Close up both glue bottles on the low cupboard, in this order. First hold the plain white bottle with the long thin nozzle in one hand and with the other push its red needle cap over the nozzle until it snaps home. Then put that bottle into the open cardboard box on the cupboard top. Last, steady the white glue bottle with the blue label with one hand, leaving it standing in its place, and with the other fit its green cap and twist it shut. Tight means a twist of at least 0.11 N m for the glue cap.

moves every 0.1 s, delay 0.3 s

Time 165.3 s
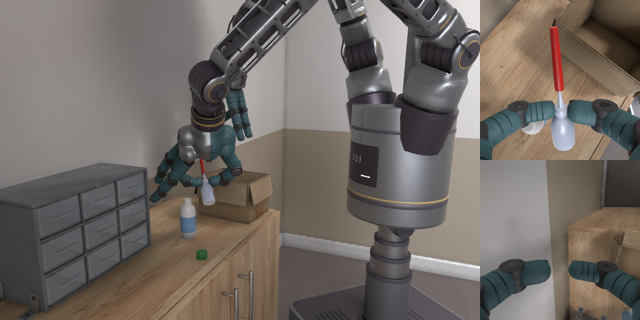C513 R472533586459589523579546461023t500473708i537661710m500524711r463664707e571372606 L477576506489584553598500520013t500524708i537369729m500482710r463359725e572429469

L512498486506486502500
L503500480506486503500
L496501473505485503500
L492501470504485503500
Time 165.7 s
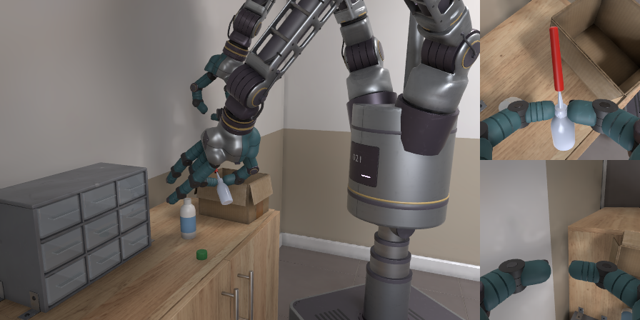C513 R472533587459589523579546461023t500473708i537661710m500524711r463664707e571372606 L487575504475580554592502540013t500524708i537369729m500482710r463359725e584422459

L489501469504486504500
L488502469504486504500
L487503467503485504500
L486502465502485504500
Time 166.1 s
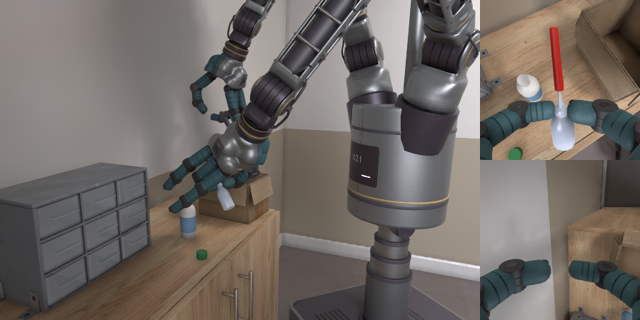C513 R472533586459589523579546461023t500473708i537661710m500524711r463664707e571372606 L485575493459575552580502559013t500524708i537369729m500482710r463359725e594425449

L484503464500488502500
L482505463497491499500
L480507464495494497500
L480507463494496495500
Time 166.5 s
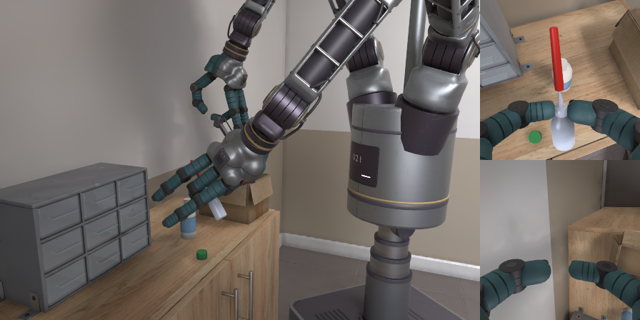C513 R472533586459589523579546461023t500473708i537661710m500524711r463664707e571372606 L479577479446571545566503575013t500524708i537369729m500482710r463359725e601432440

L480508463493497494500
L479508463492497494500
L480510466491497493500
L481513469490497492500
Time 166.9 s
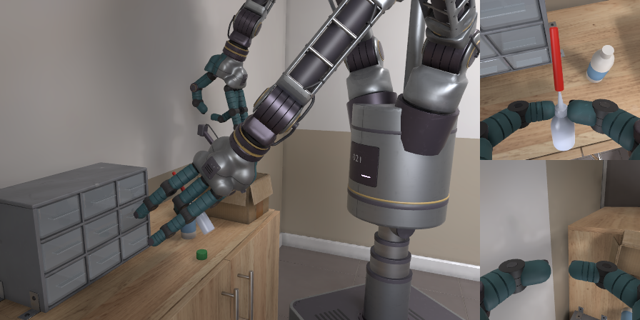C513 R472533586459588523579547461023t500473708i537661710m500524711r463664707e571372606 L471581462445575537559503581013t500524708i537369729m500482710r463359725e595434444

L481517476489497491500
L483522482487497490500
L485523489487497490500
L488522493488497491500
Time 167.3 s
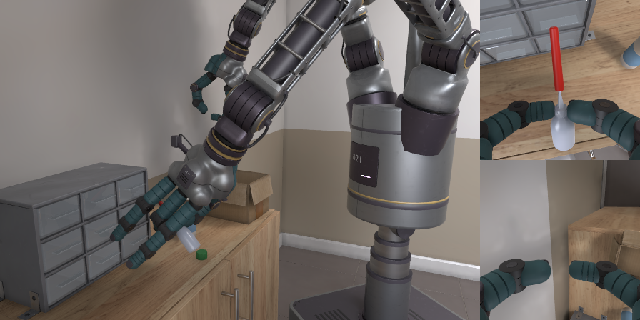C513 R472533586459588523579547461023t500473708i537661710m500524711r463664707e571372606 L463586446453583529557504582013t500524708i537369729m500482710r463359725e580438454

L491520496489498493500
L494518499491499494500
L497515500493499496500
L498512501495499497500
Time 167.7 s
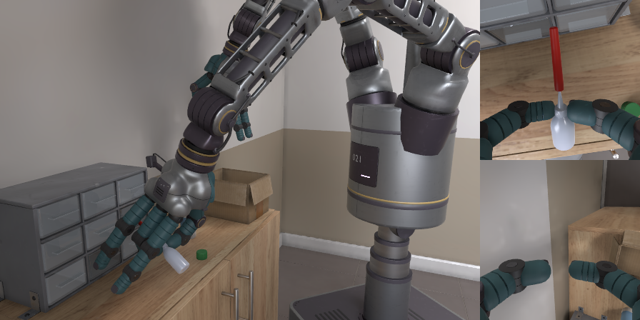C513 R472533586459589522579547461023t500473708i537661710m500524711r463664707e571372606 L457597439465592516556507583013t500524708i537369729m500482710r463359725e564447468

L500510501
L499509502498500499500
L500508501498500498500
L500507502498500498500
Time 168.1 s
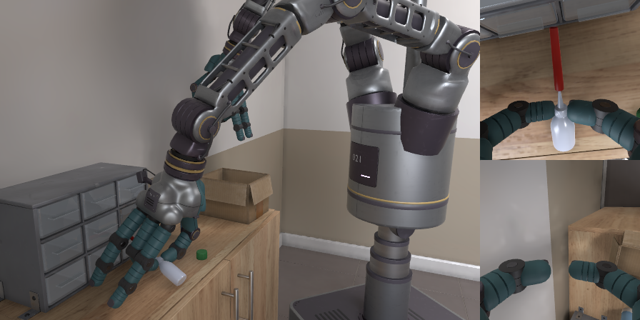C513 R472533586459589523579546461023t500473708i537661710m500524711r463664707e571372606 L455605438472596508555510583013t500524708i537369729m500482710r463359725e557453477

hold
L501500501
hold
hold
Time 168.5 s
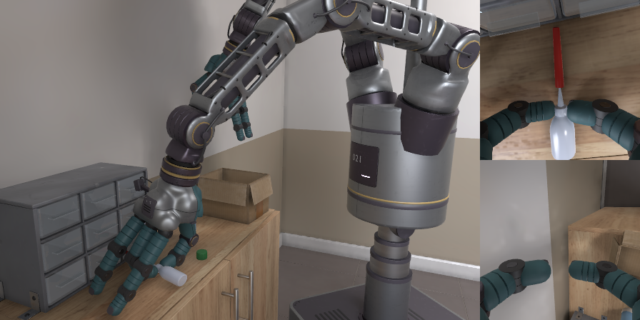C513 R472533586459589523579546461023t500473708i537661710m500524711r463664707e571372606 L454609439475597506556510583013t500523707i537369729m500482710r463359725e555458479

hold
hold
L501498500
hold
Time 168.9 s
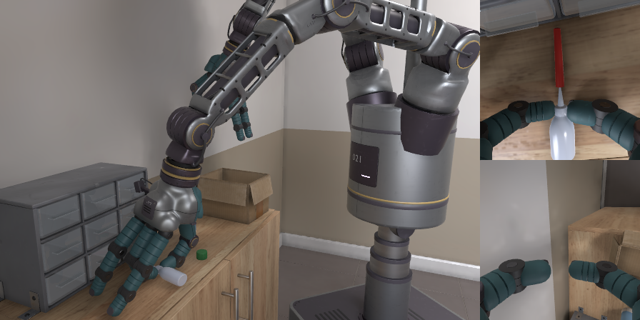C513 R472533586459589523579546461023t500473708i537661710m500524711r463664707e571372606 L454609439474597505555511583013t500523707i537369729m500482710r463358724e555458480

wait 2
Lt500499500m500502499r500497498
Lt500501500m500501500r500499500
Lm500499500
Lt500502500m500498500
Lt500502500m500497500r500502502
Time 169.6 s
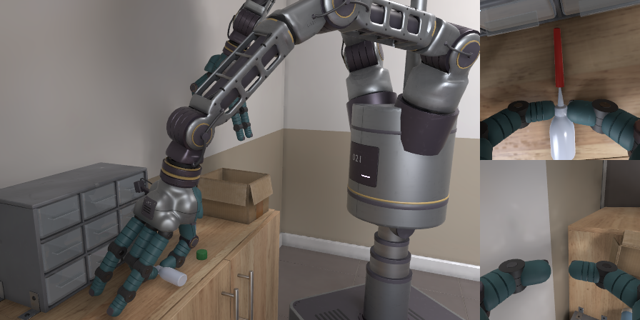C513 R472533586459589523579546461023t500473708i537661710m500524711r463664707e571372606 L454609439474597505555511583013t500523707i537369729m500482710r463358725e555458480

Lt500503500m500497500
Lt500508500i500486492m500491500r500493495
Lt500513501i500479487m500486500r500487490
Li500479486m500487500r500474479
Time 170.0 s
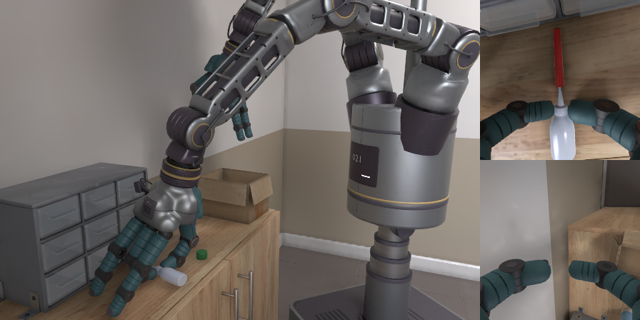C513 R472533586459589523579546461023t500473708i537661710m500524711r463664707e571372606 L454610439474597505556510583017t500525708i537369729m500480711r463357724e555458480

Lt500507500i500482487m500491500r500484487
Li500487491r500492494
Li500491493r500496496
L504498499500499498500t500501500i500495496
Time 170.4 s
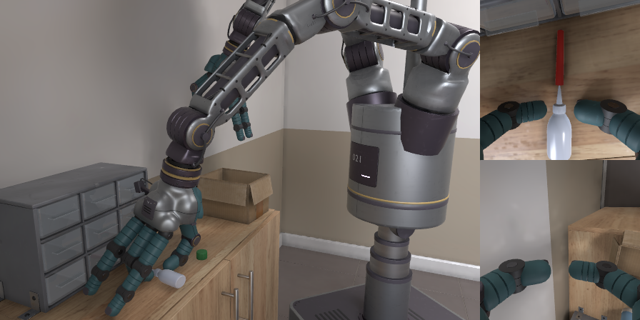C513 R472533586459589523579546461023t500473708i537661710m500524711r463664707e571372606 L454610439474597505555510583040t500536708i537351718m500468711r463349718e555458480

L510498495499498495500
L514498493499498492500i500498498
L516498492499498491500i500499499
L516498492498498491500
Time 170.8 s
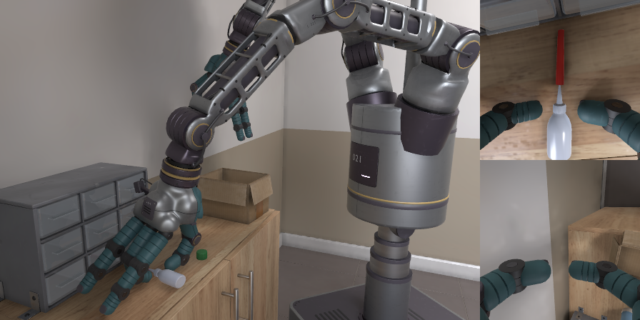C513 R472533586459589523579546461023t500473708i537661710m500524711r463664707e571372606 L455610438475597505555510583046t500539708i537338709m500464711r463338708e555458480

L515498492498498491500
L513497494498498491500
L512498495499498493500
L508498497499499496500
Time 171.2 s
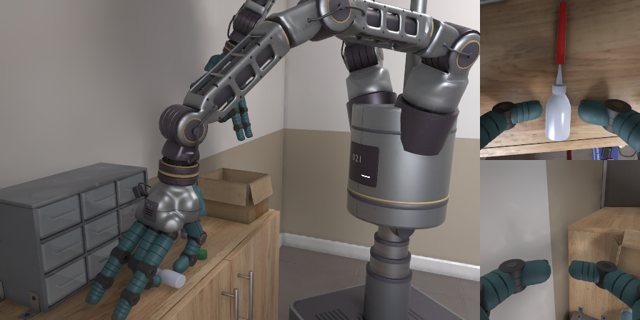C513 R472533586459589523579546461023t500473708i537661710m500524711r463664707e571372606 L461610434487599503553504585047t500539708i537336707m500464711r463336707e553462482

hold
hold
hold
L501498500500501499500
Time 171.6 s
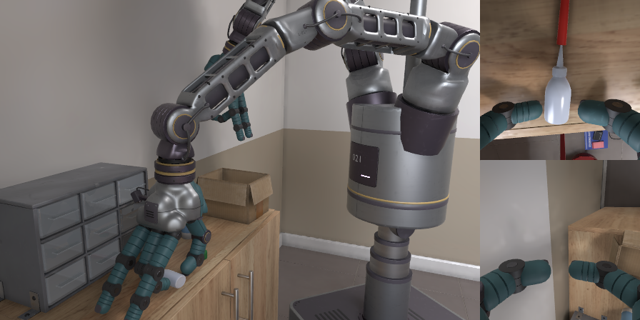C513 R472533586459589523579546461023t500473708i537661710m500524711r463664707e571372606 L466609432497600502551500586047t500539708i537336707m500464711r463336707e552467483

L500498500500502499500
L499499499499503499500
L499499500499503500500
L500499500500502500500
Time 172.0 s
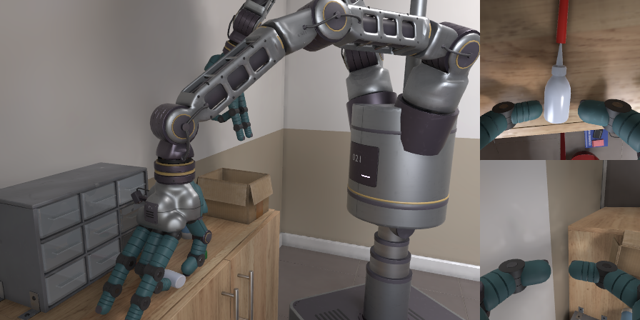C513 R472533586459589523579546461023t500473708i537661710m500524711r463664707e571372606 L466609432498600501551500586047t500539708i537336707m500464711r463336707e551467483

L500500500500502500500
L500501500499502500500
L500503501
L500502501500501500500
